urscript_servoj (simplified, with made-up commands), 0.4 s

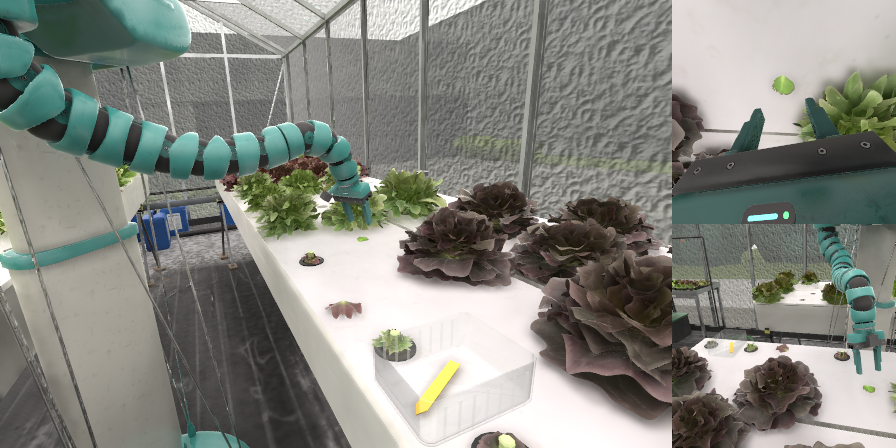R joints -85 21 19 9 23 -27 -18, 465 463 73, 11 36 -93, -96 30 0, 58. Torso joints 805. Camera 804 -488 350, -39 88 -28, 92 39 -6
servoj([-1.4870, 0.3656, 0.3268, 0.1571, 0.4055, -0.4784, -0.3085])
rq_move(120)
set_torso([0.805])

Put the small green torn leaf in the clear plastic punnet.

servoj([-1.4696, 0.3819, 0.3028, 0.1244, 0.3644, -0.4480, -0.3368])
rq_move(129)
